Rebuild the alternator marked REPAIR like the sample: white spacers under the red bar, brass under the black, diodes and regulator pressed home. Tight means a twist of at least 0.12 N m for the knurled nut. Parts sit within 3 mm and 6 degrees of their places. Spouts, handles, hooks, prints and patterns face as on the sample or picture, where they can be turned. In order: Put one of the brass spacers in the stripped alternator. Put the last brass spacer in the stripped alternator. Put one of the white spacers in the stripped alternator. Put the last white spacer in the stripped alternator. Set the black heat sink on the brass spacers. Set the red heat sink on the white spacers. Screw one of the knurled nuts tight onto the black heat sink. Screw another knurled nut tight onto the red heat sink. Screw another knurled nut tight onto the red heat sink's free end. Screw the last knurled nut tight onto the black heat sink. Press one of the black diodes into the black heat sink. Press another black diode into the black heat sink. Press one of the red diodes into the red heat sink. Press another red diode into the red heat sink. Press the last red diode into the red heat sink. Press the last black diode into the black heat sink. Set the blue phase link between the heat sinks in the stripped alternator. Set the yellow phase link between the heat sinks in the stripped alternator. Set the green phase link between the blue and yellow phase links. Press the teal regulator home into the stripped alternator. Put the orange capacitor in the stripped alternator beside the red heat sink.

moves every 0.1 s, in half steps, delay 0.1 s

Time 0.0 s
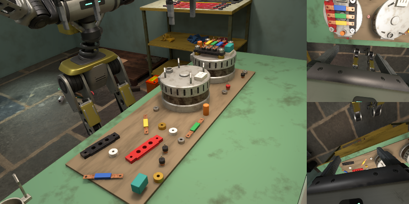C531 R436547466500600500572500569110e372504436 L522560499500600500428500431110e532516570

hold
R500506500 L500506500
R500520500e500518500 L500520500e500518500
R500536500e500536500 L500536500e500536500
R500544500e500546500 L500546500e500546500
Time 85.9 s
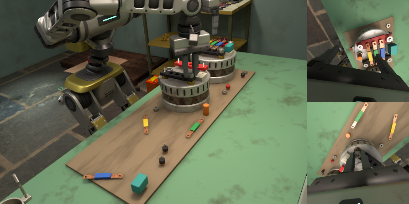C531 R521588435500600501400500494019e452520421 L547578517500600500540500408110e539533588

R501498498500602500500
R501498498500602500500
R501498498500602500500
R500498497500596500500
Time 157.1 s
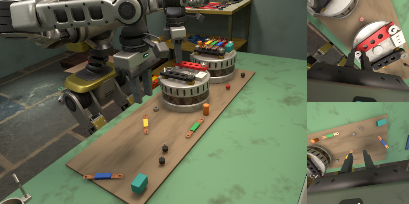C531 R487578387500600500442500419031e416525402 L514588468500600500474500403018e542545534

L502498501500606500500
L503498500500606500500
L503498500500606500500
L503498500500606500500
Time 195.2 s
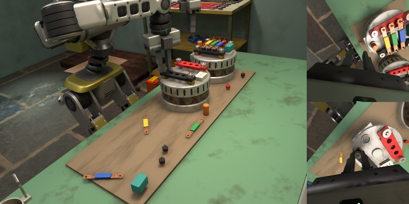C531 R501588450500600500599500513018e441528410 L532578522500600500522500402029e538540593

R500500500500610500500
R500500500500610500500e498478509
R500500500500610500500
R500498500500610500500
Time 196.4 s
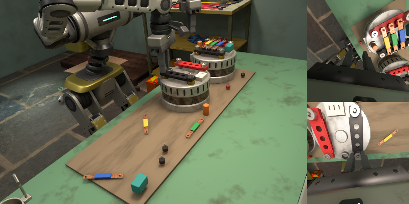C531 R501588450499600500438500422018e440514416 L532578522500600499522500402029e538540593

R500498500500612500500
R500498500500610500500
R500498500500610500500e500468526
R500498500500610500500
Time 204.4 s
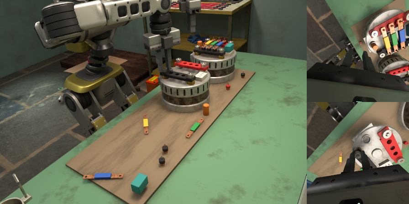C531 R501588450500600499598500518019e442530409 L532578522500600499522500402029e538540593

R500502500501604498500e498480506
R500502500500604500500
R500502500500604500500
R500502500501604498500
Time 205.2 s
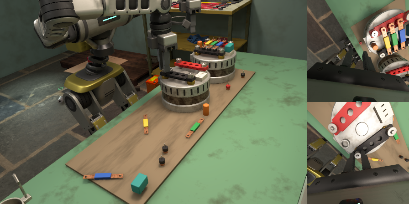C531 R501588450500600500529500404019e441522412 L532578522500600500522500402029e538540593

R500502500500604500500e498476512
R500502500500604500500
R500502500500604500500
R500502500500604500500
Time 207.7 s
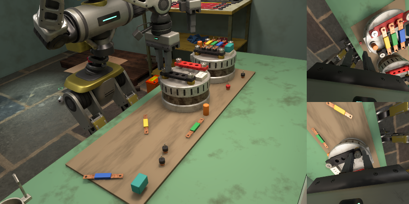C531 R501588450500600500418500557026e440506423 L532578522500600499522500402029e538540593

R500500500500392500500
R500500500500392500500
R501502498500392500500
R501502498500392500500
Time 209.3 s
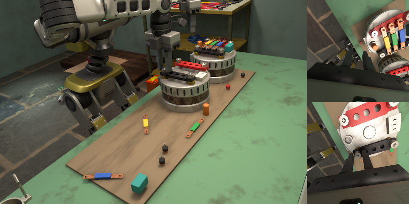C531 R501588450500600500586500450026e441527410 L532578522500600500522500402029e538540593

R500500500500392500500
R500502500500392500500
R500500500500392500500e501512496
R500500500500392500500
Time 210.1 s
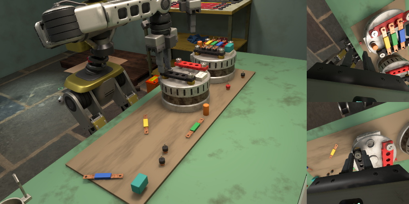C531 R501588450500600500537499593026e442534408 L532578522500600500522500402029e538540593

R500500500498392499500
R500500500500392500500
R500500500499416502500
R500500500500458500500
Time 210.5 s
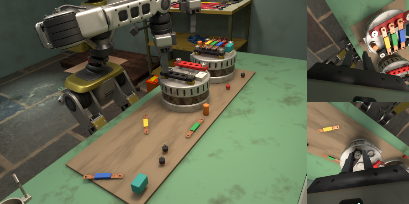C531 R501588450500600501470500595026e442537408 L532578522500600499522500402029e538540593

hold
hold
R500500500500500500488
hold
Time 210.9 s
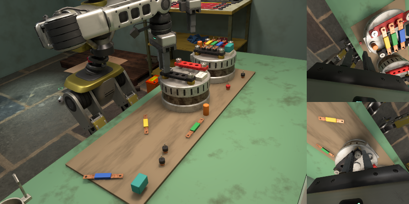C531 R501588450500600501460500592023e442537408 L532578522500600499522500402029e538540593

hold
hold
R500500500500500500494
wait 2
R500500500500546500500
R500500500500590500500e499482504
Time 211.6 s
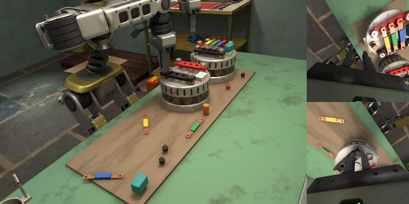C531 R501588450500600501472500596018e442537408 L532578522500600500522500402029e538540593

R500500500500606500500
R500500500500606500500
R500500500500606500500
R500500500500606500500
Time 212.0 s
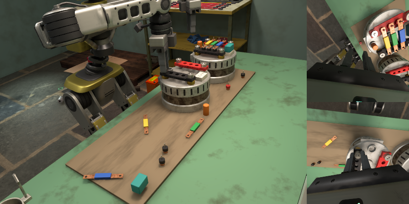C531 R501588450501600500557500582018e442533408 L532578522500600500522500402029e538540593

R500500500500608500500e499484504
R500500500500608500500
R500500500500608500500
R500500500500606500500e498480506
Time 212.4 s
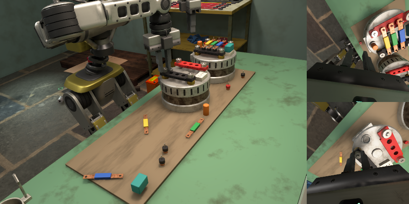C531 R501588450500600499597500525018e442530409 L532578522500600499522500402029e538540593

R500500500500606500500
R500500500500608500500
R500500500500608500500
R500500500501608498500e496480507
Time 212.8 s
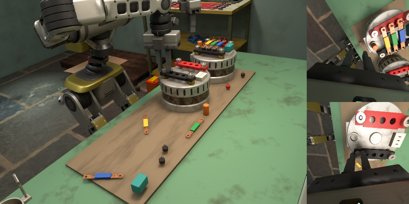C531 R501588450500600499586500448018e441526410 L532578522500600500522500402029e538540593

R500500500501606498500
R500500500500606500500
R500500500500608500500
R500500500500608500500e497476510
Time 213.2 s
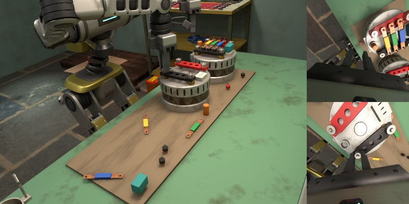C531 R501588450500600500523500403018e441522412 L532578522500600499522500402029e538540593

R500500500500606500500
R500500500500606500500
R500498500500608500500
R500498500500608500500e496472515
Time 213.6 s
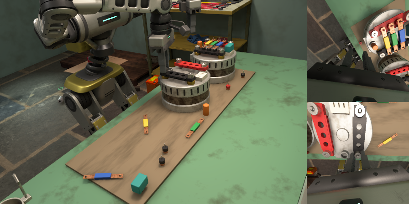C531 R501588450499600500446500416018e440518414 L532578522500600500522500402029e538540593

R500498500500606500500
R500498500500606500500
R500498500500608500500
R502498501500608500500
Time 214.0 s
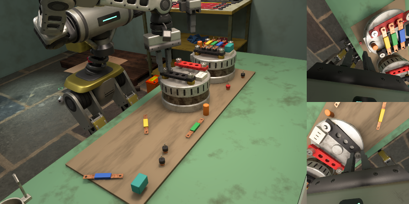C531 R501588450499600500402499480018e440512418 L532578522500600500522500402029e538540593

R502498501500606500500e498468524
R502498501500608500500
R500498500500608500500
R500498500500602500500
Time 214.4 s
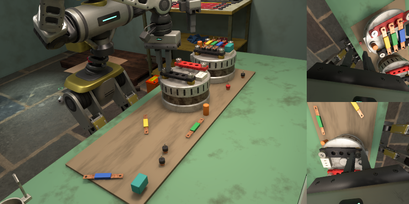C531 R501588450500600501417500555020e440506423 L532578522500600500522500402029e538540593

R500498500500566500500
R500498500500528500500
hold
hold
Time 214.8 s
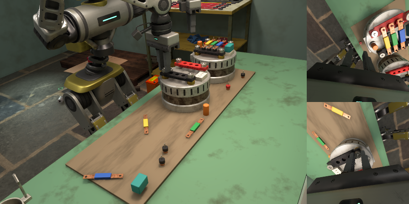C531 R501588450500600501436500577019e440504425 L532578522500600500522500402029e538540593

R500498500500500500504
hold
R500498500500500500510
R500498500500500500507
hold
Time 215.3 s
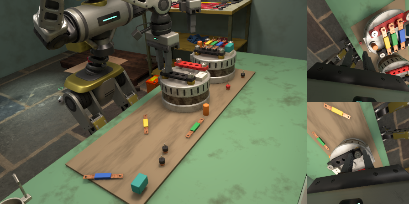C531 R501588450500600501436500577029e440503425 L532578522500600499522500402029e538540593

hold
R500502500500476500500
R500502500500434500500
R500500500500404500500
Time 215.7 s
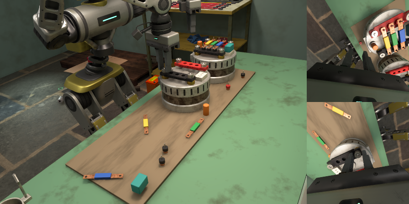C531 R501588450500600501426500568026e440505424 L532578522500600499522500402029e538540593

R500500500500394500500
R500500500500394500500
R500500500498394499500
R500500500498418499500
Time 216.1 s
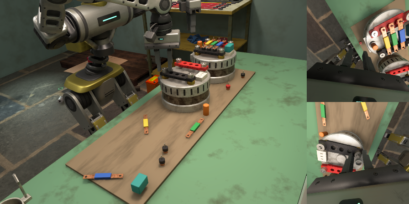C531 R501588450500600501400500496026e440512418 L532578522500600499522500402029e538540593

R500502500500460500500
R500500500
hold
R500500500500500500488
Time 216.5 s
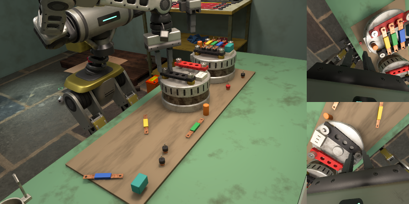C531 R501588450500600500405500469026e440513417 L532578522500600499522500402029e538540593

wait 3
R500500500
R500500500500500500494
hold
hold
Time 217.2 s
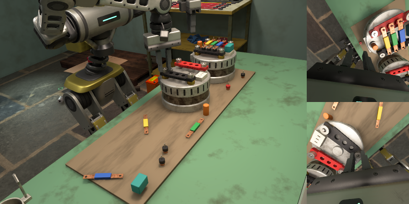C531 R501588450500600500405500469018e440513417 L532578522500600500522500402029e538540593

R500500500500546500500e500484513
R500500500500584500500
R500500500500566500500
hold
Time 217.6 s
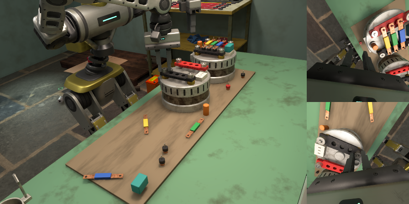C531 R501588450500600500400500508019e440510420 L532578522500600499522500402029e538540593

R500500500500506500492
hold
R500500500500502500504
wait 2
R500500500500500500510
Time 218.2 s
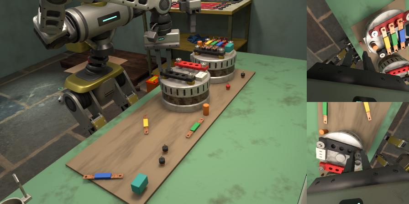C531 R501588450500600500400500509019e440510420 L532578522500600499522500402029e538540593

R500500500500500500506
hold
hold
R502492501
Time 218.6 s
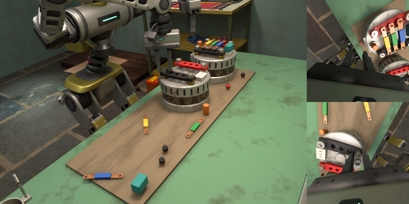C531 R501588450500600500400500509025e440510420 L532578522500600500522500402029e538540593

R503474500
R512466502500500500507
R524472502
R547482505500500500512
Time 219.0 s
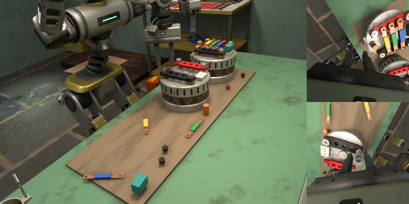C531 R504582450500600500400500509032e440508421 L532578522500600500522500402029e538540593

R570494506
R570504506
R547514505
R523514503
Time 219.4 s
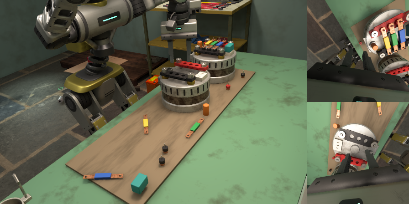C531 R517583452500600501400499509044e451512427 L532578522500600500522500402029e538540593

hold
R503502500500500500503
hold
hold
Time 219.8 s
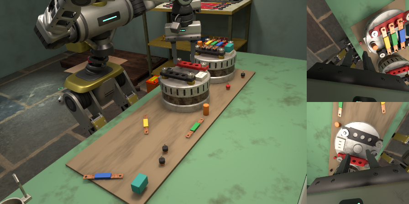C531 R518584452500600501400499509047e452513427 L532578522500600500522500402029e538540593

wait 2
R498512499
R498526499500500497500
R500536500
R500538500
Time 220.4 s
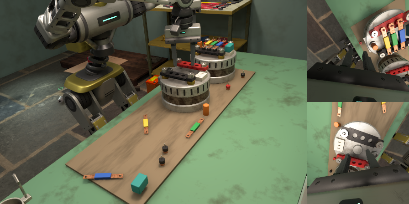C531 R518588452501600500400501509047e452515426 L532578522500600500522500402029e538540593

R500536500
R500530500499498502500
R500518500
hold
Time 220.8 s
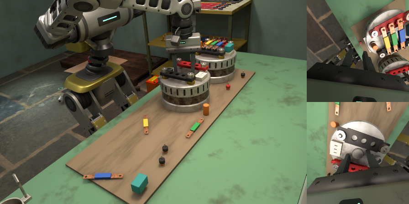C531 R518595452500600500400500508047e454517426 L532578522500600500522500402029e538540593

hold
R500500500500500500480
R500500500
hold
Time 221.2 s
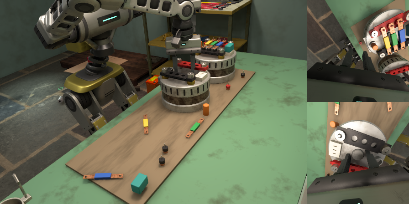C531 R518595452500600500400500508036e454517426 L532578522500600499522500402029e538540593

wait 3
R491500498
R484500497
R475500495
R469500493
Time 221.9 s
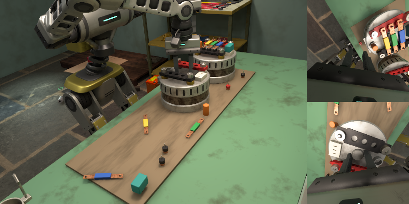C531 R516595452500600500400500508036e452517425 L533578522500600499522500402029e538540593

R471500494
R474500494
R475500493
R477500494
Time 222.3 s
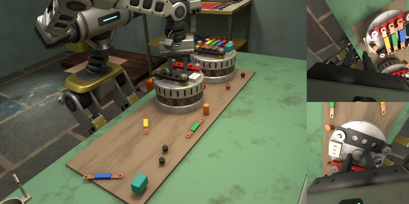C531 R511595450501600500400500508036e449515422 L533578522500600499522500402029e538540593

R485500496
R498500499
hold
hold
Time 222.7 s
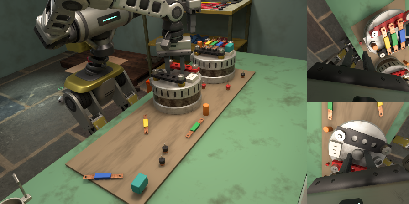C531 R510595450500600500400500508036e448515422 L532578522500600499522500402029e538540593

hold
R500500500500500500510
hold
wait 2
R500490500
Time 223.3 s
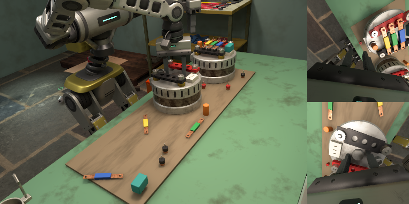C531 R510595450501600500400501508046e448515422 L532578522500600499522500402029e538540593

R500474500
R499460489
R494454472
R489458447500498500496
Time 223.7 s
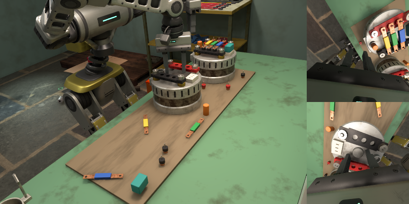C531 R510587447501600500400501508046e445513421 L532578522500600499522500402029e538540593

R484470422
R481486409500496500494e460504470
R481506407
R481526409499496502497
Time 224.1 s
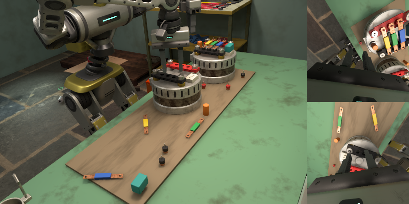C531 R506584429501600501400501506040e436514415 L532578522500600499522499402029e538540593

R481542409499496502500
R481550409498496499497
R481552409498496499500
R481550409500494500500e480552468
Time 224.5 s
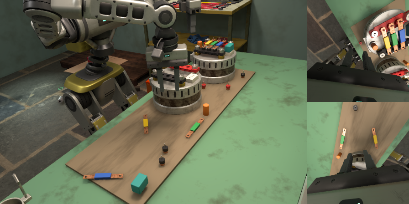C531 R502593412501600500400501503034e431521408 L532578522500600499522500402029e538540593

R481550409
R483552411500496500495
R483550414498496499500
R486544429498496499500
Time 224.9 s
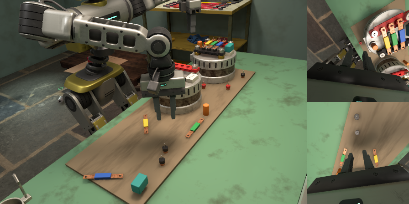C531 R499604392500600501400500499029e429532403 L532578522500600499522500402029e538540593

R490538456
R497526479
hold
hold
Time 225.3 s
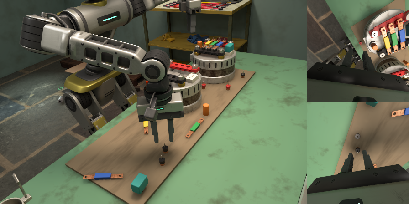C531 R497611384501600500400501498029e429536402 L532578522500600499522500402029e538540593

hold
hold
R502516501499500502500
R500532503
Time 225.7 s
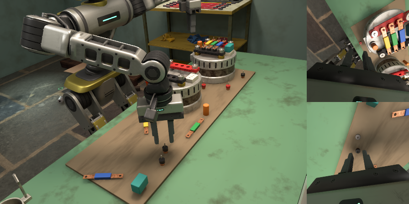C531 R497612384500600500400500498029e430536402 L532578522500600499522500402029e538540593

R500536503
R500532500e501524496
R500518500e499524494
R498508499e500510497
